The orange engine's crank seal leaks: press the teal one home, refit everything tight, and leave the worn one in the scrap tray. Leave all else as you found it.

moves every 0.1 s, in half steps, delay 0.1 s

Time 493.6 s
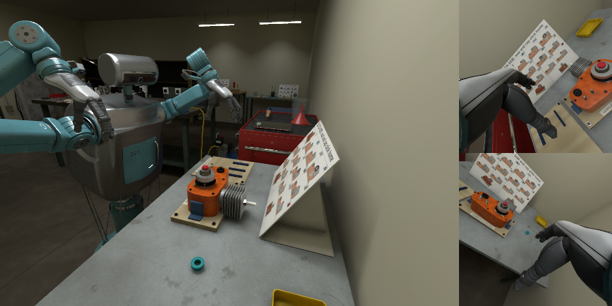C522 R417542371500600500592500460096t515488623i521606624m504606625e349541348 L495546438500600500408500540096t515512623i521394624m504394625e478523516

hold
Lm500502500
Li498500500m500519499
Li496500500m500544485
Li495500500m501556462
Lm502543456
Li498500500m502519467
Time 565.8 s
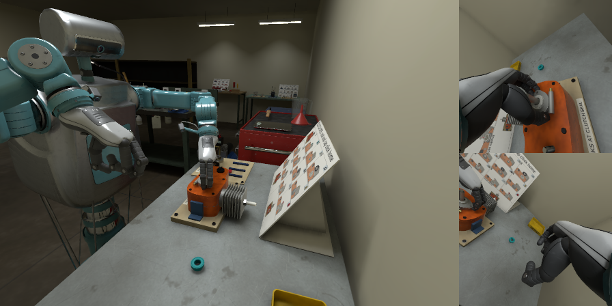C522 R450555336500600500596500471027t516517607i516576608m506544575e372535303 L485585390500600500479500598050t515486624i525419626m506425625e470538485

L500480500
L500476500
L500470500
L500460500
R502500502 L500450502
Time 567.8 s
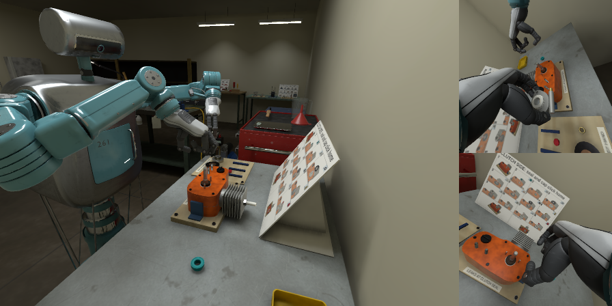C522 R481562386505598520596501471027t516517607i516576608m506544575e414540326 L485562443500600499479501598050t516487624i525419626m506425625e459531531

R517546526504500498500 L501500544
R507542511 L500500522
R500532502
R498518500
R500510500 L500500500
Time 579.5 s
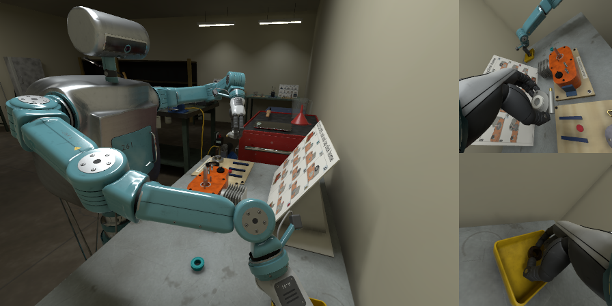C522 R536610298521598507533500406016t517525607i517567608m506545563e445554331 L509562445500600500480500598050t515487624i523420625m507425625e479532533

R500504500
Rt500502499
Ri501494498
Ri501495498
Rt500501500i500498500
Rt500499500i500501500
Rt500498500
Rt500497500i500502500
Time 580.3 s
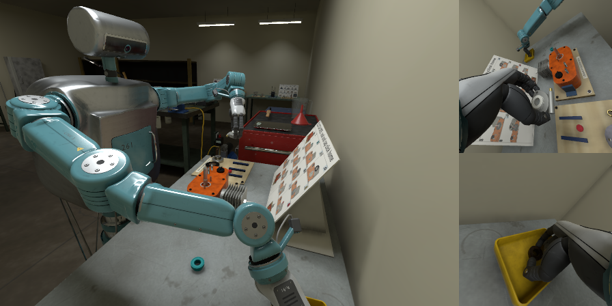C522 R536611298521597507534500406017t517524606i517568608m506545563e445554332 L509562445500600499480500598050t515487624i523420625m507425625e479532533

Rt499497500i499503500 Lt500489499i500505500
Rt499497500i499503500
Rt500499500i500503500m500499503
R500496500m500499507
R500482500m500498507
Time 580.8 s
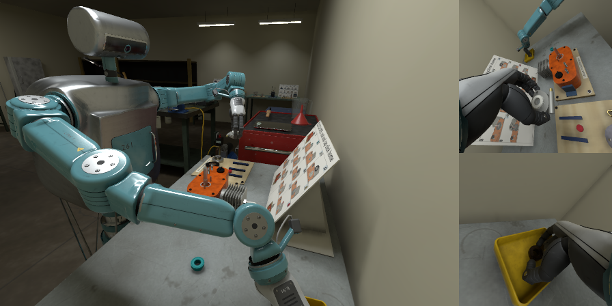C522 R536612298521598507533500406022t516520606i517572608m506544565e445554332 L509562445500600499480500598050t515487624i524419626m507425625e479532533

R500466498m500500506
R500458500m500500504
R498458502500498500500m500501503
R493460507498494502500m500500502
R485462512497488506500
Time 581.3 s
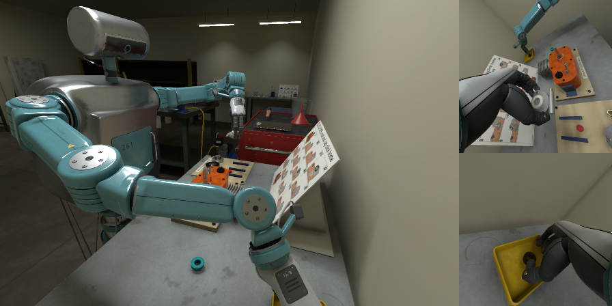C522 R535602298521598507534499406022t517521606i517572608m506544573e444551328 L509562445500600499480500598050t515487624i524419626m507425625e479532533

R476468519495480511500
R469472526494472515500
R463476530492470517500
R463478530492470517500
R465480528492472515500
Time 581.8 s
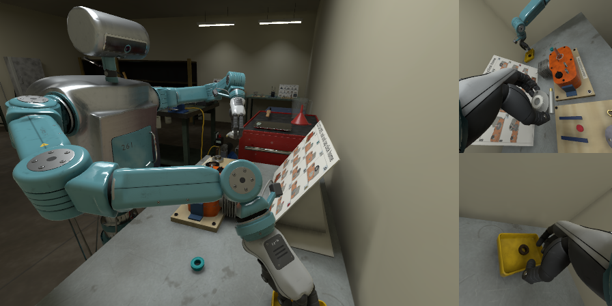C522 R527595305508600504554499416022t517521606i517572608m506543574e437548319 L509562445500600499480500598050t515487624i524419626m507425625e479532533

R469482526493474513500
R482490516497484510500
R494496505
hold
R500500500500500500500
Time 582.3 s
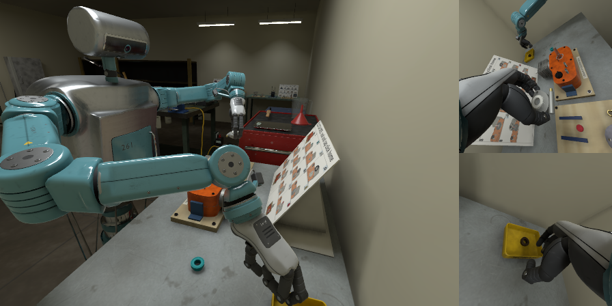C522 R522592309500600500566500425022t517521606i517572608m506543574e433546315 L509562445500600499480500598050t515487624i524419626m507425625e479532533

hold
B499500500
B490500500
B475499500
B461498500
Lt502489499i499506499m499505499 B453498500
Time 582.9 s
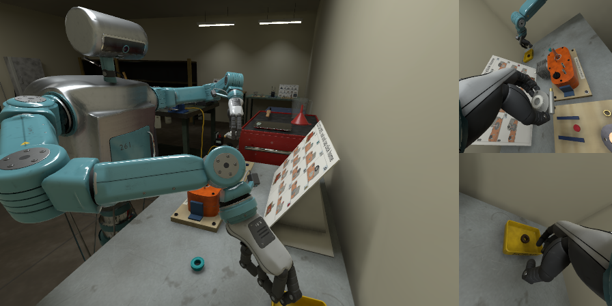C522 R518593310499600500566501425022t517521606i517572608m506543574e428546316 L505563446499600500480500598050t515487624i524419626m507425625e474532534

B455499500
B464499500
B480499500
hold
hold
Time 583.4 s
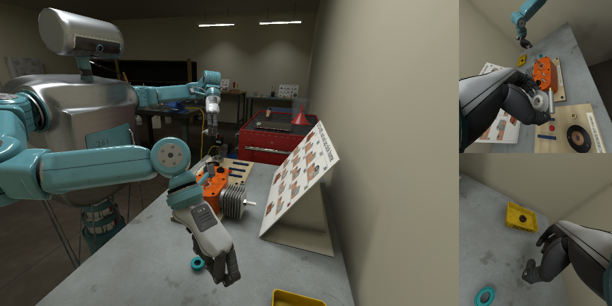C522 R496591315500600500566500425022t517521606i517572608m506543574e408546321 L483562452500600499480501598050t516487625i524420625m506425625e454532539

hold
hold
hold
Lt499489499m500504500
hold
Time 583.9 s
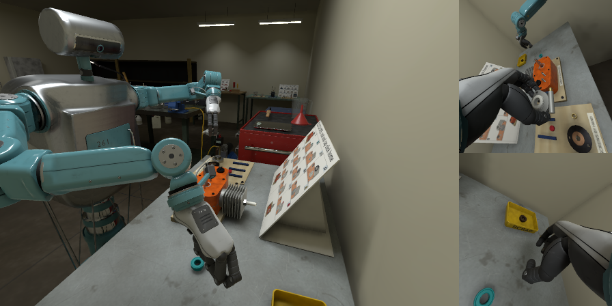C522 R497592315500600500566500425022t517521606i517572608m506543574e408546321 L484562451500600499480500598050t516487625i524420625m506425625e454532539

hold
hold
hold
R491500513504496498500i500501500
R483500528507494493500t499498500i499502500
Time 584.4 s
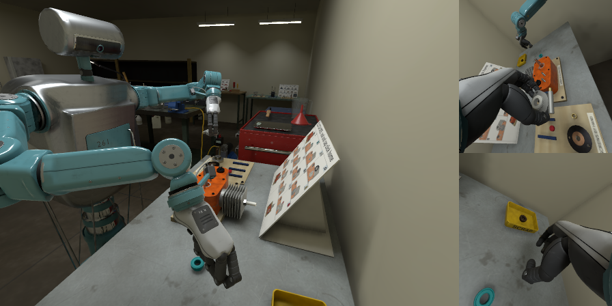C522 R497592315500600500566500425022t517521606i517572608m506543574e408546321 L485562451500600499480500598050t515487624i524420625m506425626e454532539

R474500541511490489500
R470502552513488488500i500502499
R464504558517486486500t500498500i500502499
R465510560516484484500
R473524547513488488500
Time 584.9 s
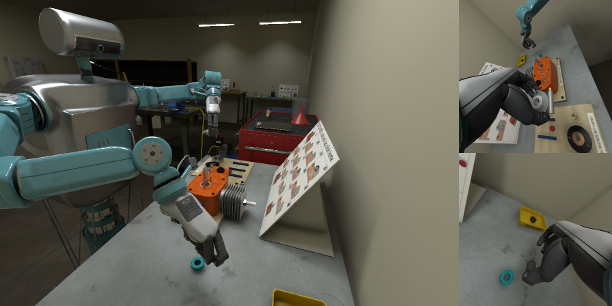C522 R491592327509599510573500431025t516519606i517575607m506543574e399549314 L485562451500600499480500598050t515487624i524420625m506425626e454532539

R483536530507492495500
R492536515504496498500
R496530504
R500518500
R500508500
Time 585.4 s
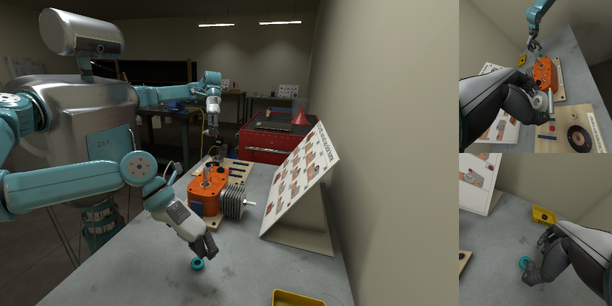C522 R487599335515597517577500436027t516518606i516576607m506543574e393553312 L485562451500600499480500598050t515487624i524420625m506425626e454532539

R500502500
hold
hold
R498520502
R496540504
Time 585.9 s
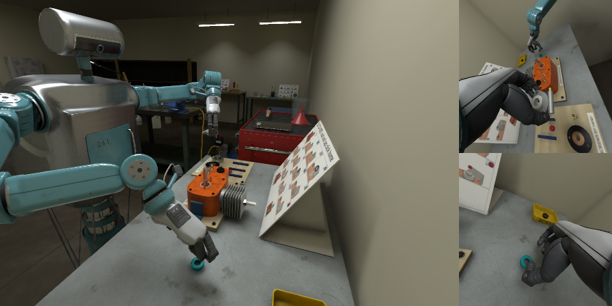C522 R487601335515597517577500436027t516518606i516576607m506543574e393553312 L485562451500600499480500598050t515487624i524420625m506425626e454532539

R496548504
R498544502
R498538500
R498530500
R500516500 Lt502489499m501505498
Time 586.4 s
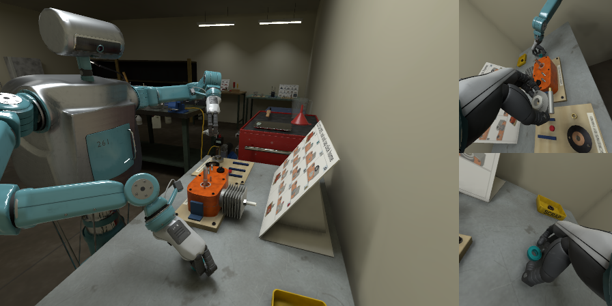C522 R486612335514597517577500436027t516517606i516576607m506543574e392558314 L485562451500600499480500598050t515487624i524420625m506425626e454532539

R500506500
hold
Rt500503500i500498500
Rt500505500i500495501
hold
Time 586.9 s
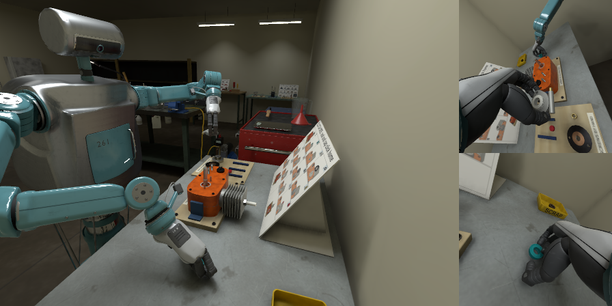C522 R486614335514597517577500436025t516519606i516575607m506543574e392559314 L485562451500600499480500598050t516487624i524420625m506425625e454532539

Rt501503500i501495500
Rt501502500i501495500
Ri501495500
Rt499496500i500495500
Rt500500499i500499499
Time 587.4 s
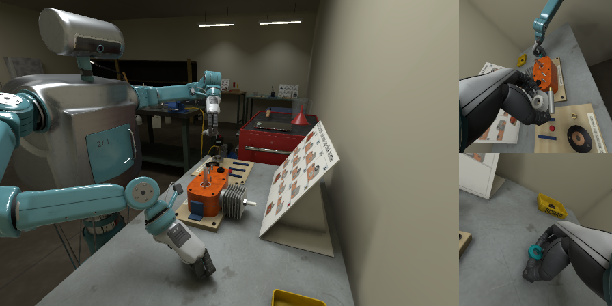C522 R486614335514597517577500436017t517523607i517568608m506543574e392559314 L485562451500600499480500598050t516487624i524420625m506425625e454532539

Rt500504499i500497498m500500499 Lt499489499m500504499
Rt501509498i501494497m500500497
Rt500508498i501493497
Rt501508498i502491497m500500497
Rt501508498m500500497
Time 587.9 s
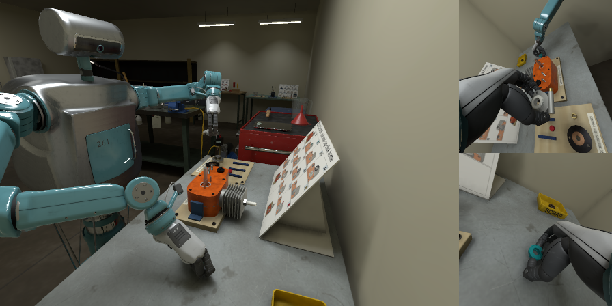C522 R486614335514597517577500436015t517525606i517566607m506543571e392559314 L485562451500600499480500598050t515487624i524420625m506425625e454532539

Rm500500497
Rm500500497
R500498500m500500497
R500486500
R500468500m500500497
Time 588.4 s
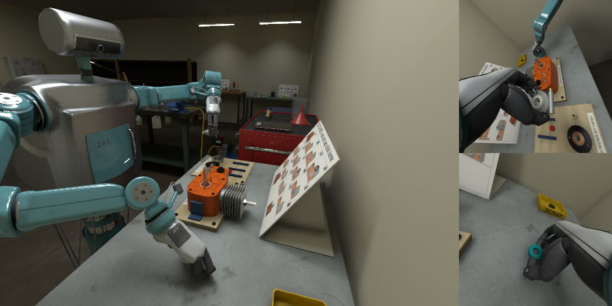C522 R486613335514597517577500436014t517526606i518566608m506544567e392559314 L485562451500600499480500598050t515487624i524420625m506425625e454532539

R500450500
R500436500
R500424502m500501498 Lt501489499
R501418506
R500418516
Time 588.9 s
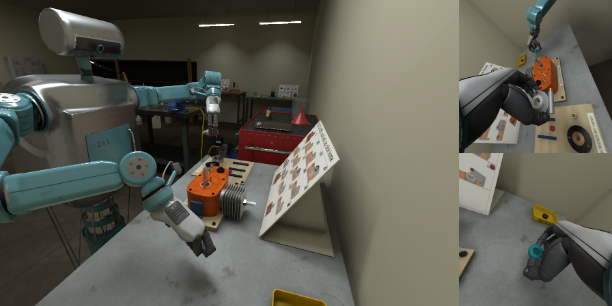C522 R486597336515597517577499436014t517526607i518566608m506544563e393553312 L485562451500600499480500598050t515487624i524420625m506425625e454532539

R500422532500496502500
R500428554500488502500
R500438572500482500500
R500450587500480500500
R498458593500480500500
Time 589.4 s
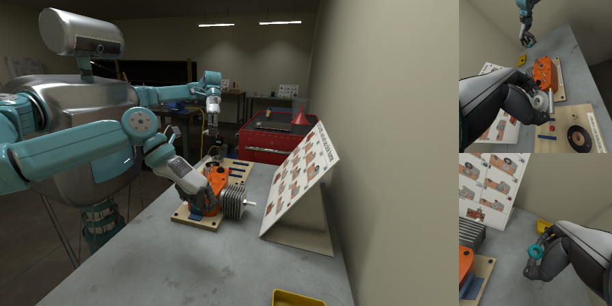C522 R486578349513597518583500444014t517526607i518566608m506545563e398546313 L485562451500600500480500598050t515487624i524420625m506425625e454532539

R499462595500480500500
R499464595500480500500
R497464597502480502500
R499464595502480502500
R498470591500480500500
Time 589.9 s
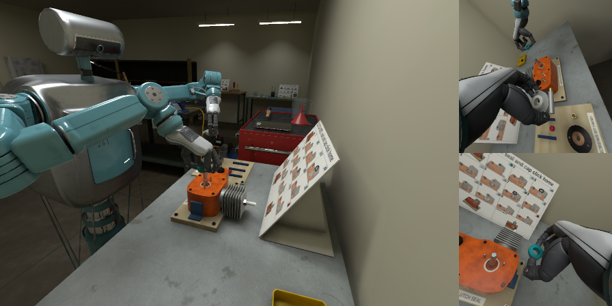C522 R485568375509597521592500460014t517526607i518566608m506545563e409542321 L485562451500600500480500598050t515487624i524420625m506425625e454532539

R499480581500482500500
R499510559502488500500
R500536534502494500500
R500544514
R500534504
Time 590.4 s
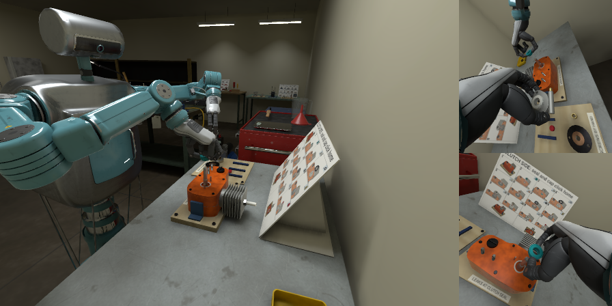C522 R485570391506597522596500471014t517526607i518566608m506545563e417541329 L485562451500600500480500598050t515487624i524420625m506425625e454532539

R500520500
R500510500
Lt502489499
hold
hold
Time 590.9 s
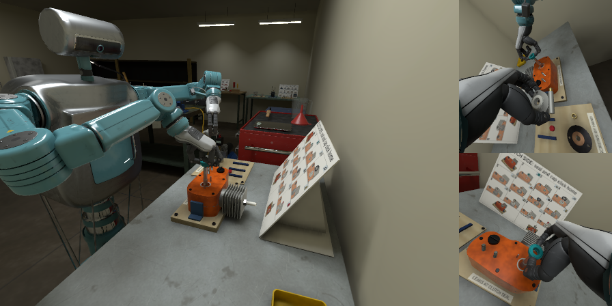C522 R485574391506597522596500471014t517526607i518566608m506545563e416544329 L485562451500600499480500598050t515487624i524420625m506425625e454532539

R498506500
R496512500
R498514500
R500516500
R500520500
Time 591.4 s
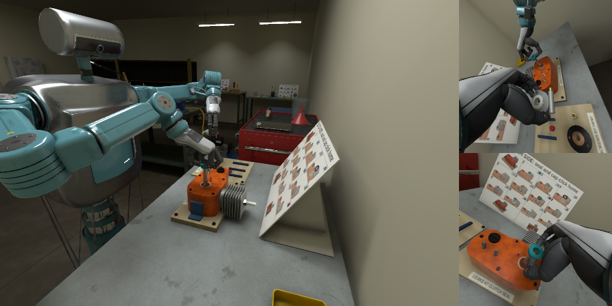C522 R485576391507597522596500471014t517526607i518566608m506545563e416545329 L485562451500600499480500598050t516487625i524420625m506425625e454532539

R500526500
R500532500
R500536500
R500538500
R500538500
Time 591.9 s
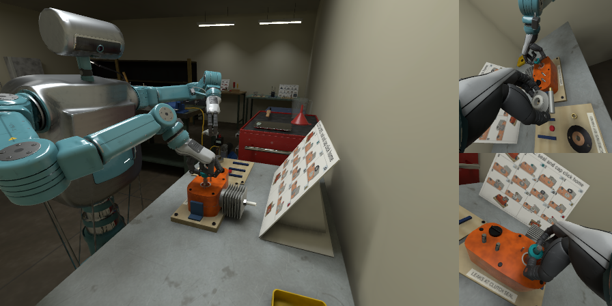C522 R485584391506597522596500471014t517526607i518566608m506545563e415549329 L485562451500600499480500598050t516487625i524420625m506425625e454532539

R500530500
R500522500 Lt500489499i499505500
R500516500
R500514500t500505498i500493498
Rt500502499i500498499
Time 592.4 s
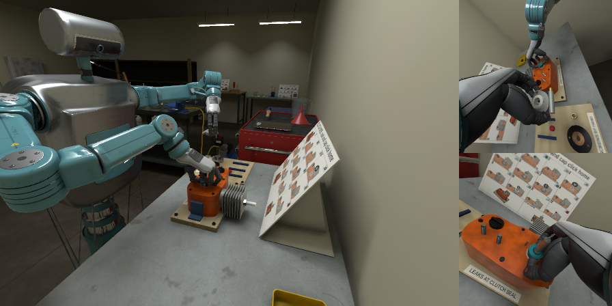C522 R485591391507597522596500471014t517526606i518566608m506545563e414553329 L485562451500600499480500598050t516487625i524419625m506425625e454532539

Rt500499500i500501500
Rt500498500
Rt499497500i500501500
Rt499497500i500502500
Rt499494501i499507500m500500502
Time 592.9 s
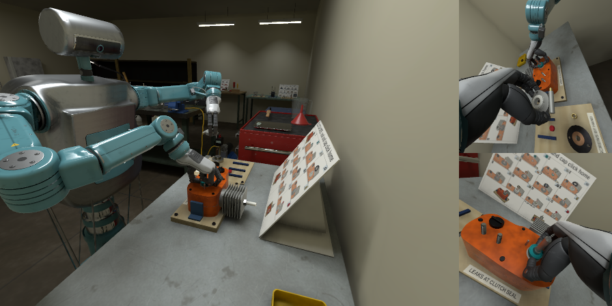C522 R485591391507597522596500471017t517524606i518568608m506545563e414553329 L485562451500600499480500598050t516487625i524419625m506425625e454532539

Rt499494501i499508500m500499506
Rt499494501
Ri498504500m500500506
Rt500497500m500500506 Lt499489499
Rt500501500i500499500m500500505
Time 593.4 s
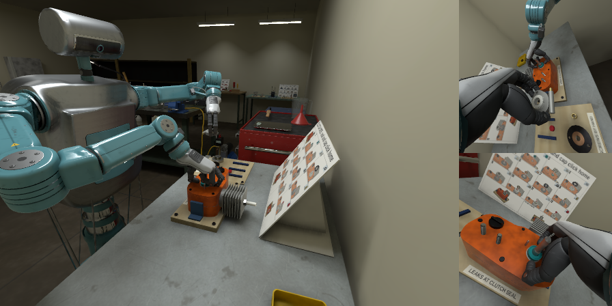C522 R485591391507597522596500471027t516518607i516576608m506544570e414553329 L485562451500600499480500598050t516487625i524419625m506425625e454532539

Rt500505499i501495499m500500502
Rt500508498i501492498m500500497
Rt500509498i501491497
Rt501498501i499502501m500500502
R500496502t501494502i499505502
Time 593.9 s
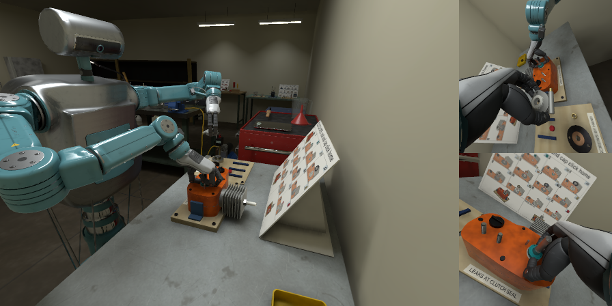C522 R485591391506597522596500471016t516525605i517569605m506544570e414553329 L485562451500600499480500598050t515487624i524419625m506425625e454532539

R500490502498500500500t501493502i499506502
R500486502t500496501
R500486500t499499500i500501500
Rt499501500
Ri500499500
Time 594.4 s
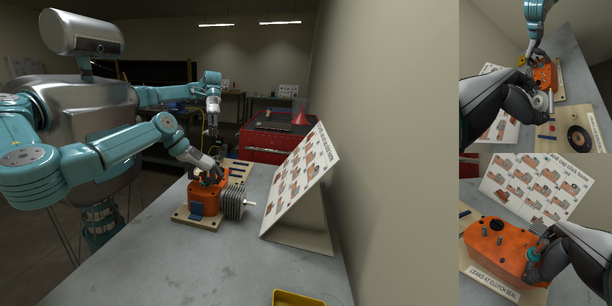C522 R485589391506598521596500471025t517518607i516575608m506544574e415552329 L485562451500600499480500598050t515487624i524419625m506425625e454532539

Rt500503500i500497500
Rt501508499i501492500
Rt501511499i501489500
Rt501509500i501495500
Rt501506500i501495500
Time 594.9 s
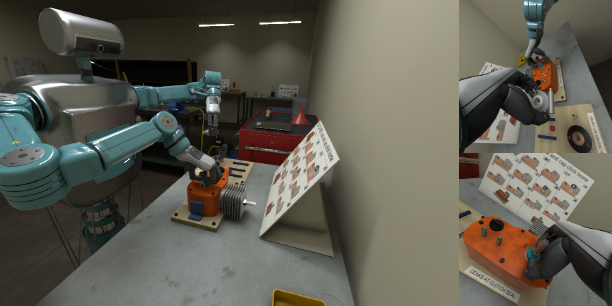C522 R485589391506598521596500471012t517527606i517566608m506544574e415551329 L485562451500600499480500598050t515487624i524419625m506425625e454532539

Rt499495500i500499500
Rt499496499i500496499m500500497
Rt500499500i500498500m500499500 Lt501489499m500505499
Rm500500501
Rt501504500
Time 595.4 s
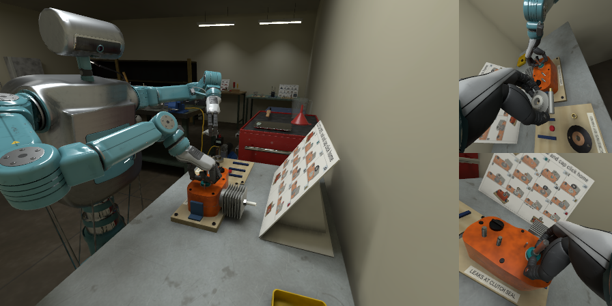C522 R485589391506598521596500471010t517528606i518563607m506543573e415551329 L485562451500600499480500598050t515487624i524419625m506425625e454532539

Rt500501500i500499500
Rt500503499i501496499m500500498
Rt500499500i500499500m500500499
Rt500502499i500498499m500500499
Rt500501500i499502500m500500501
hold
Rt500500501
R498502500
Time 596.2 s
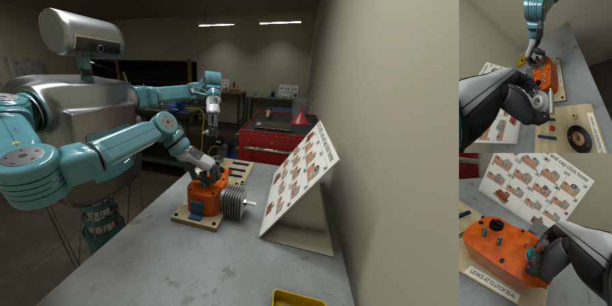C522 R485589391506598521596500471006t518532606i518562607m506543574e415551329 L485562451500600499480500598050t515487624i524419625m506425625e454532539

R500506500
R500510500
R500514500
R500518500
R500522500i500500501
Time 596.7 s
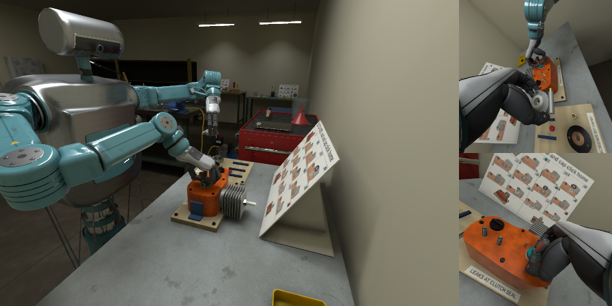C522 R485589391507597521596499471006t518532606i518563607m506543574e415552329 L484562451500600499480500598050t515487624i524419625m506425625e454532539

R500526498
R500530498
R500534500
R500538500t499499502
Lt502489499
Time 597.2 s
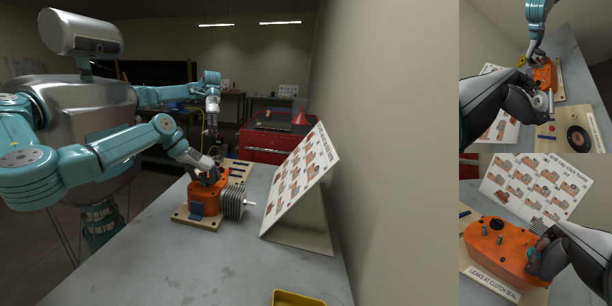C522 R485589391508597521596498471006t518532605i518562607m506543574e414552329 L484562451500600499480501598050t515487624i524419625m506425625e454532539

Rt500501501i500499500
Rt500503500i500497499m500500497
Ri500497500
Rm500500497
R502526500m500500497
